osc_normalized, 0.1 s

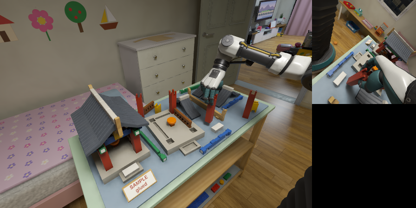R 442 -348 162, 0 0 -100, 19 98 0, 22, tips 14 26 124, 24 63 126, 7 65 125, -10 41 57, -22 41 52. Base. Camera 292 262 545, 51 -66 -55, -82 -57 -7

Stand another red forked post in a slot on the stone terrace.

[0.008, 0.032, 0.016, -0.002, 0.008, -0.014, 0.84, 0.000, 0.000, 0.000, 0.000, 0.000, 0.000, 0.000, 0.000, 0.000, 0.000, 0.000, 0.000, -0.003, 0.008, -0.008, 0.000, 0.000, 0.000]
